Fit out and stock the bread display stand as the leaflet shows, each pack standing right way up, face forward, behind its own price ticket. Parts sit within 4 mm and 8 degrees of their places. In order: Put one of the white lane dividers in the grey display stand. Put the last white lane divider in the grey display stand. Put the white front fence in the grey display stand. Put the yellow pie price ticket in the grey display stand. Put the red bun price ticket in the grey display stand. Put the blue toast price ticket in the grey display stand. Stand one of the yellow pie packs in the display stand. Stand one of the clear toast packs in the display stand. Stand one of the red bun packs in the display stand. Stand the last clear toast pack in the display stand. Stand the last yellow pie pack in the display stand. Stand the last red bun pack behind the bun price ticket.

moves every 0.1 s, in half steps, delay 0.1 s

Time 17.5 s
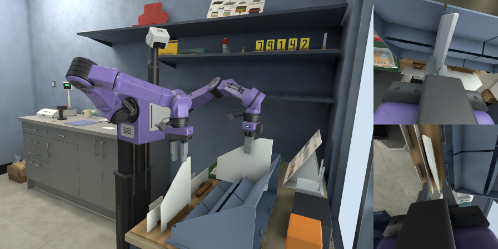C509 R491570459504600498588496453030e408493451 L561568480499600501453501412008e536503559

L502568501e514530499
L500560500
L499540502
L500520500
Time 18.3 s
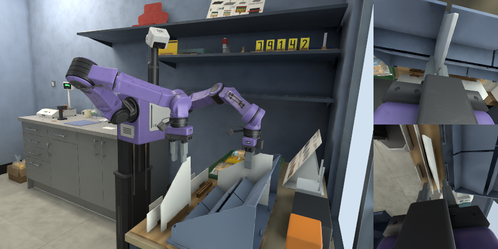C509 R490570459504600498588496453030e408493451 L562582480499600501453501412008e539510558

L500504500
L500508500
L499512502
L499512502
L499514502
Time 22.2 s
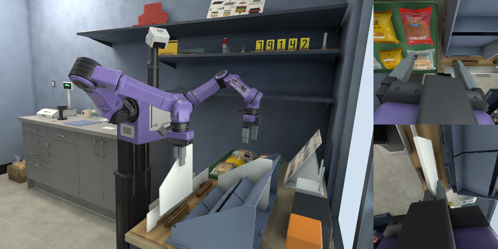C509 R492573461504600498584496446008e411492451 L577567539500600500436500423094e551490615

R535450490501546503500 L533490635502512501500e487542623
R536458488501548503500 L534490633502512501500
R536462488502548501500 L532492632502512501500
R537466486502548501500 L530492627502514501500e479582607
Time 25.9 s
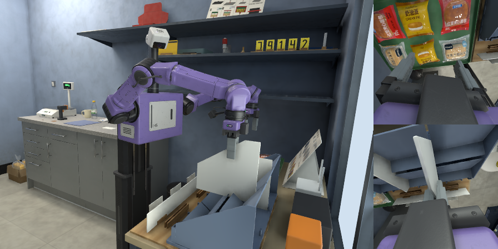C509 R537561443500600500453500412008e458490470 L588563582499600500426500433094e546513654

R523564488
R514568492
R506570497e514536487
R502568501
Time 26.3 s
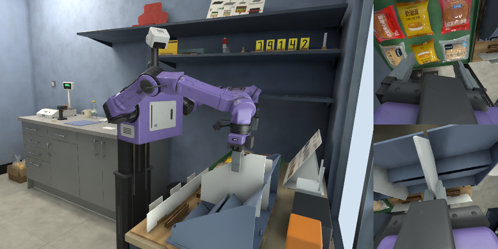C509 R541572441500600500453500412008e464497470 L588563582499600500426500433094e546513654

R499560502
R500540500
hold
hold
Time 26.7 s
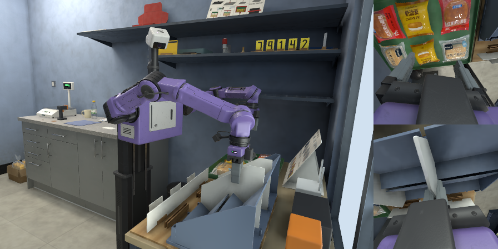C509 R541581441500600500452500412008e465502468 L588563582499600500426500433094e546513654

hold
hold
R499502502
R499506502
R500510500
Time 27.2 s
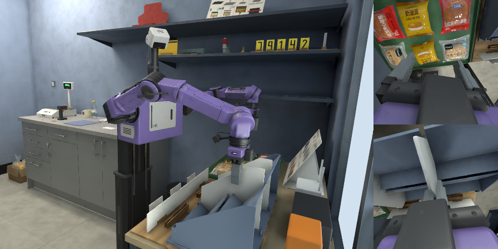C509 R541582441500600500452500412008e465502468 L588563582499600500426500433094e546513654

R500512500
R500514500
R498514499
R497512501
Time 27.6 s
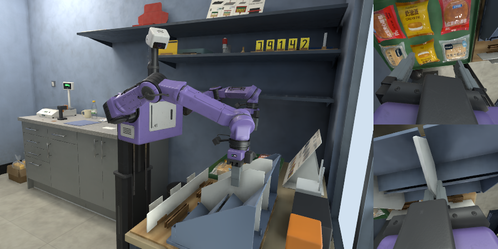C509 R541584441500600500453500412008e466503468 L588563582499600500426500433094e546513654

R499512502
R499512502
R500514500
R500510500
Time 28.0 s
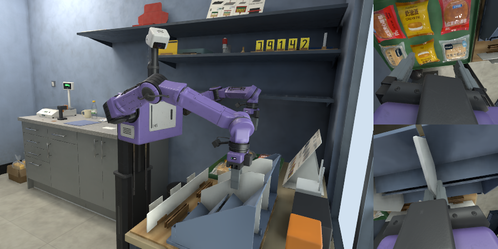C509 R541586441500600500453500412008e466504468 L588563582499600500426500433094e546513654

hold
R500498500
hold
hold
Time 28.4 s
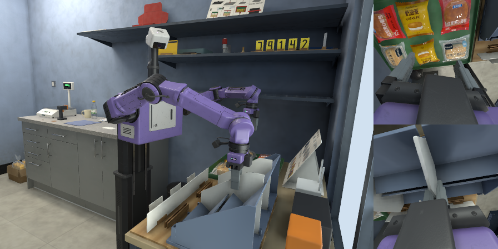C509 R541587441500600500453500412008e466504468 L588563582499600500426500433094e546513654

hold
hold
hold
R499500502500500500516
hold
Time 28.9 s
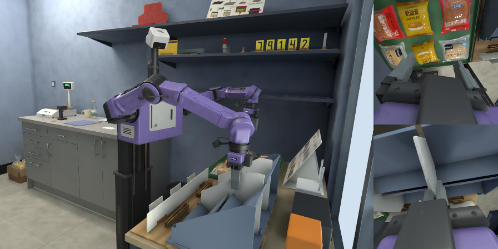C509 R541587441500600500453500412009e466504468 L588563582499600500426500433094e546513654

hold
hold
R498492499
R498468499
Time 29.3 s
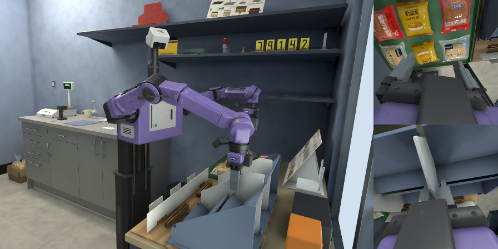C509 R541587441500600500453500412024e466504468 L588563582499600500426500433094e546513654

R497444501
R491424509500494500500
R480424519500484500500
R465446533500470500500
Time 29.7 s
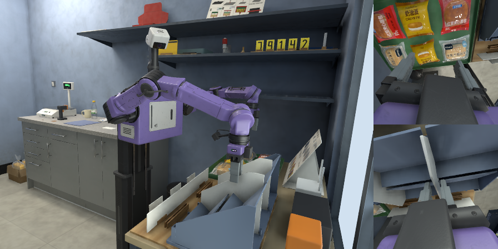C509 R540578442500600500454500411024e465500468 L588563582499600500426500433094e546513654

R451472544500460500500
R441494552501454503500
R438504555501450503500
R438508557502448501500e444466485
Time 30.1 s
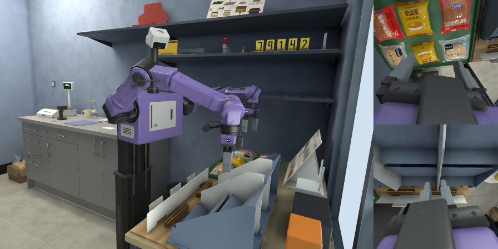C509 R533573449500600500474500403024e457491468 L588563582499600500426500433094e546513654

R438510557500448500500e443472482
R438510557500448500500
R439512556500450500500
R441516557502450501500
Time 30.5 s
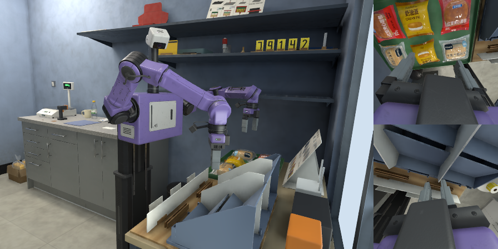C509 R523575458500600499504499400024e448485466 L588563582499600500426500433094e546513654

R444520556502450501500
R446524557502448501500
R447528555499448502500
R449534554500448500500
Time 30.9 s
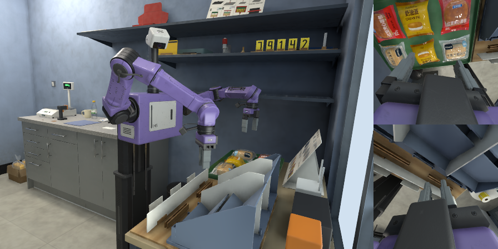C509 R514578467500600500532500405024e441483464 L588563582499600500426500433094e546513654

R452540553500450500500e484508484
R457546554502450501500e490514481
R459550553502450501500e500518484
R462554552502450501500e506518485
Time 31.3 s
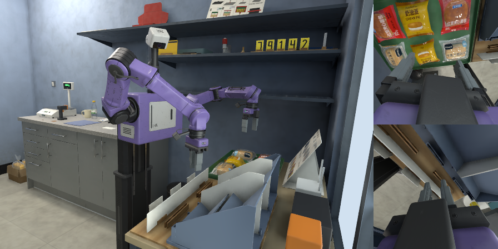C509 R506585476500600500558500418024e437483462 L588563582499600500426500433094e546513654

R462556552500448500500e511518488
R462558552500448500500e515520490
R463556550500452500500e518520492
R470546543500460500500
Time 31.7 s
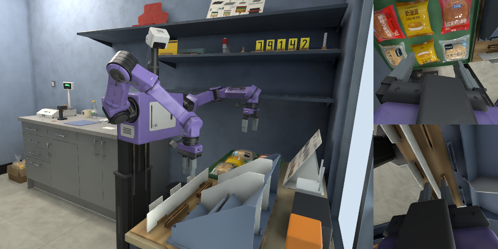C509 R500594485500600500579500439024e439486460 L588563582499600500426500433094e546513654

R476534530500470500500
R486520517500482500500
hold
hold
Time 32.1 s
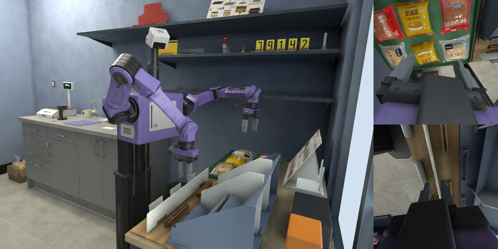C509 R496599489500600500588500452024e441489460 L588563582499600500426500433094e546513654

hold
R500520500
R500538500
R501548498
R501546498
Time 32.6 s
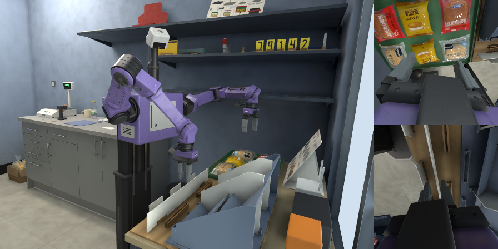C509 R496602490500600500588500453024e443490460 L588563582499600500426500433094e546513654

R500540500
R497536501
R499524502
hold
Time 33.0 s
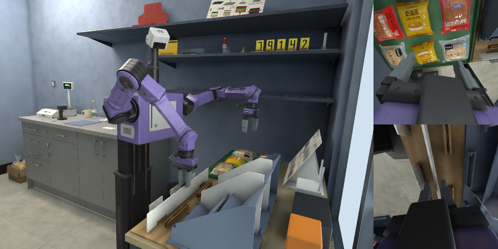C509 R496609490500600500588500453024e448493460 L588563582499600500426500433094e546513654

hold
hold
R498500499500500500476
hold
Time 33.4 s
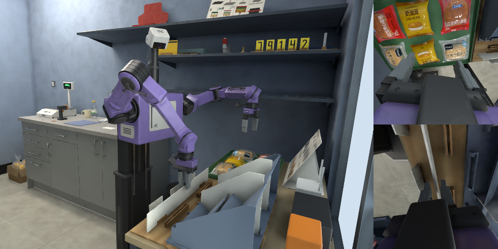C509 R496611490500600500588500453024e449493460 L588563582499600500426500433094e546513654

hold
R500500500
R500496500
R500480500
R500458500e472486493
R503440499e462478495
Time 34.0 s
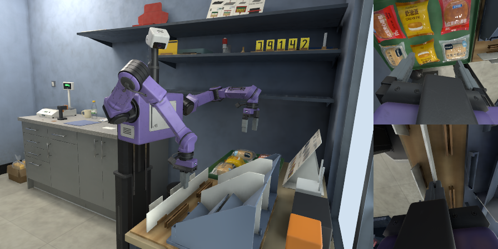C509 R496610490500600500588500453004e448493460 L588563582499600500426500433094e546513654

R509430496
R528432486
R551434474
R577444460
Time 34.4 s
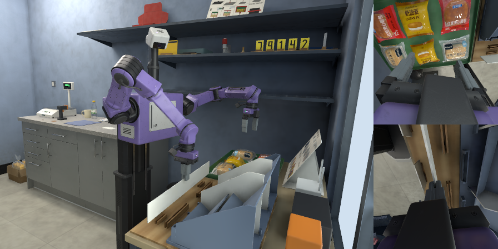C509 R498600489500600500588500453004e442489460 L588563582499600500426500433094e546513654

R596450450
R599464450e535526499
R590476454
R565500465
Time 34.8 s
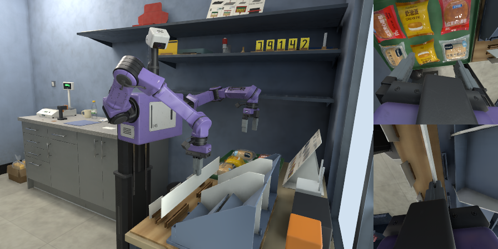C509 R512592482499600500588501453004e445491460 L588563582499600500426500433094e546513654

R540520477
R520524488
hold
hold
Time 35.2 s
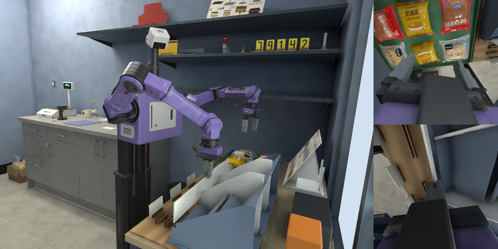C509 R520593477499600500588500453004e450495460 L588563582499600500426500433094e546513654

hold
R499500502
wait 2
R499502502
R499506502
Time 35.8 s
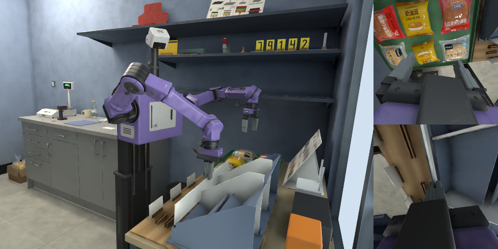C509 R521594477500600500588500453004e451496460 L588563582499600500426500433094e546513654

R499510502500498500500
R500512500
R500512500
R498512499
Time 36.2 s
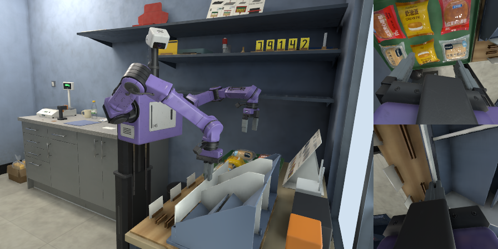C509 R521595477500600500588500453004e451496460 L588563582499600500426500433094e546513654

R498514499
R498514499
R499514502
R499512502
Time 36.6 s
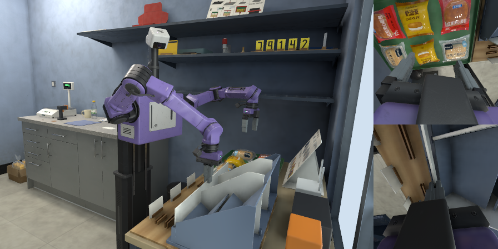C509 R520598477500600500588500453004e452497460 L588563582499600500426500433094e546513654

R499512502
R500512500
R500514500
R500514500
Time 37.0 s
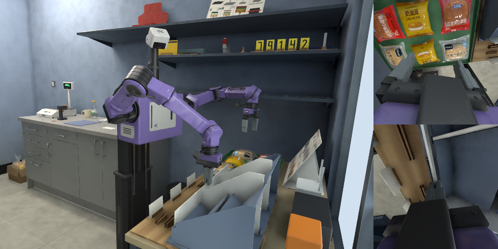C509 R520600477500600500588500453004e453498460 L588563582499600500426500433094e546513654

R498514499
R498512499
R500512500
R499512502
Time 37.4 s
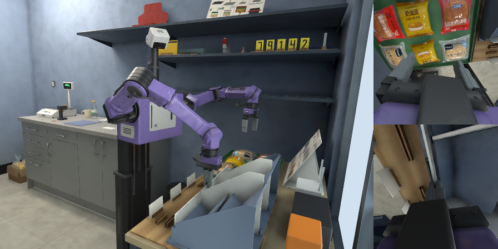C509 R520603477500600500588500453004e454499459 L588563582499600500426500433094e546513654

R499514502
R500514500
R498514499
R498514499
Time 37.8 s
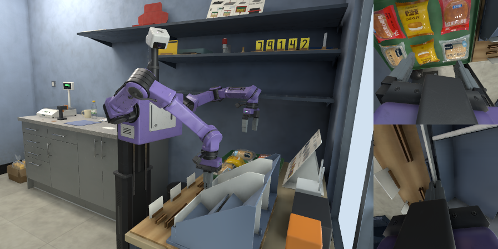C509 R521605477500600500588500453004e455500460 L588563582499600500426500433094e546513654

R497514501
R499512502
R500512500
R500512500
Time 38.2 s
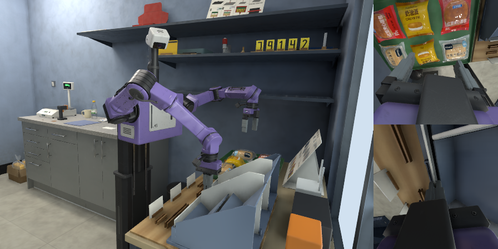C509 R520608477500600500588500453004e456502460 L588563582499600500426500433094e546513654

R500512500
R500498500
hold
hold
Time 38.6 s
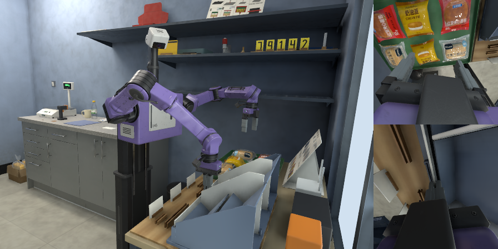C509 R520608477500600499588500453004e456502460 L588563582499600500426500433094e546513654

hold
hold
hold
R497500501500500500512
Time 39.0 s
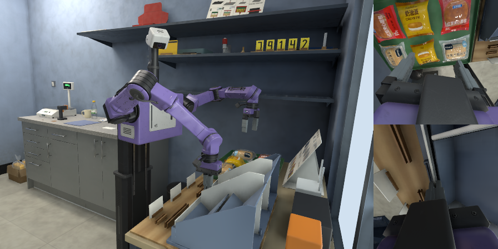C509 R521608477500600500588500453004e456502460 L588563582499600500426500433094e546513654

hold
hold
R500500500
R500490500
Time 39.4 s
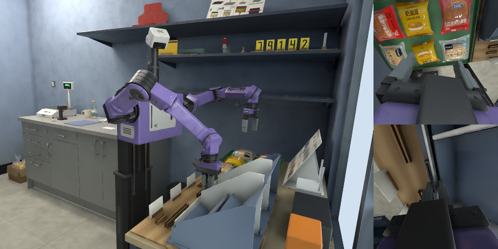C509 R520608477500600500588500453016e456502460 L588563582499600500426500433094e546513654

R500468500
R496450503500504500540
R487446507500516500540
R477458512500530500540
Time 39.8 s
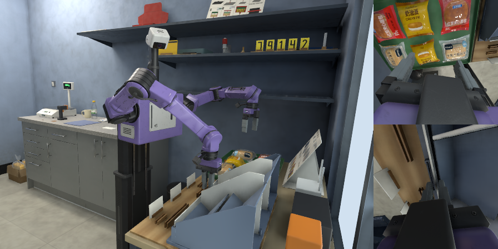C509 R520604477500600500588500453029e455499460 L588563582499600500426500433094e546513654

R468478517501540498538
R464494519501546498500
R462506520501548498500e486472513
R462508520501548498500
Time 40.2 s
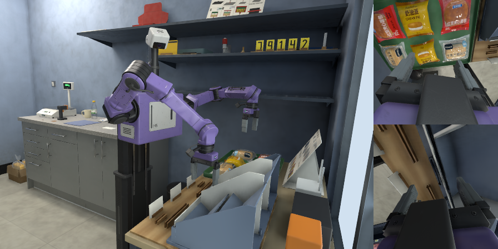C509 R516599479501600500577499437094e451493462 L588563582499600500426500433094e546513654

R460508519501548498500
R462508520501548498500
R462508520501548498500
R462510520501550498500
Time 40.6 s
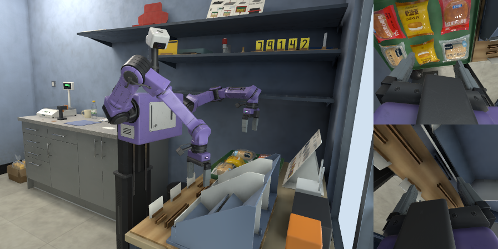C509 R510600483502600500557499418094e450488465 L588563582499600500426500433094e546513654

R462508520501550498500
R460510519501548498500
R462508520501548498500e502472533
R462508520501548498500
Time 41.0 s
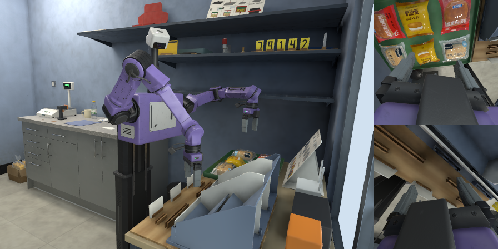C509 R504602486503600499532498405094e450483471 L588563582499600500426500433094e546513654

R462508520501548498500
R460508519501548498500
R460508519501548498500
R460510519501550498500
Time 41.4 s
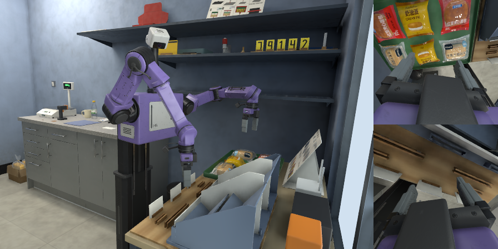C509 R497603489504600499505499400094e451478478 L588563582499600500426500433094e546513654

R462510520501548498500
R463508518501548498500
R463508518501548498500
R463508516501546498500
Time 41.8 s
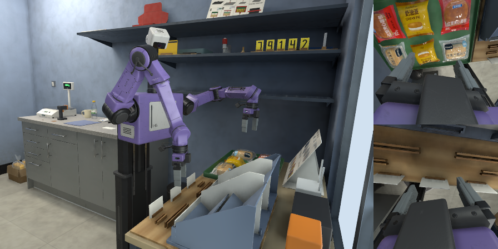C509 R491605493505600498477499403094e453474487 L588563582499600500426500433094e546513654

R469506515501538498500
R478504511500528500500
R487502507
R494502503500506500500
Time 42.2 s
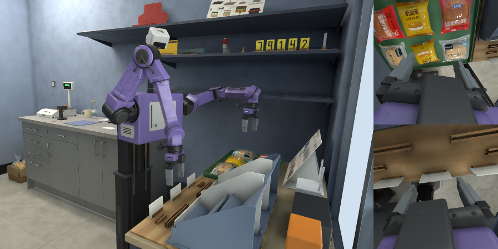C509 R486606495505600497455500410094e454472494 L588563582499600500426500433094e546513654

hold
hold
hold
R500516500
R502530501
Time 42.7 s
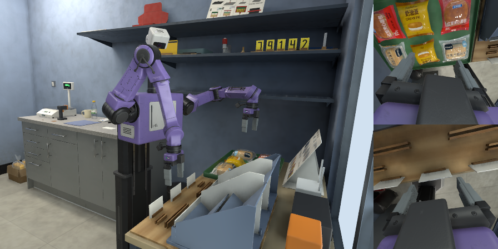C509 R485606496505600497453500412094e454472496 L588563582499600500426500433094e546513654

R503540499499500497500
R504540500
R503536499
R503532499500500500500
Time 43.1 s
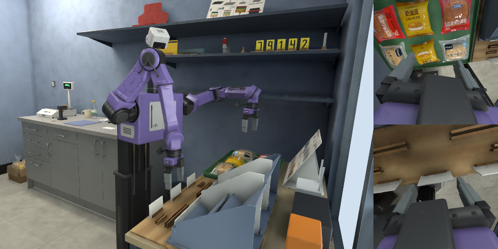C509 R486612495506600497453500412094e460476498 L588563582499600500426500433094e546513654

R501522498
hold
hold
hold
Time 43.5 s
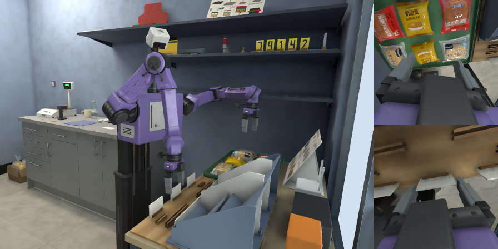C509 R486616495506600497453500412094e464479499 L588563582499600500426500433094e546513654

hold
R499500502500500500486
hold
R500500500
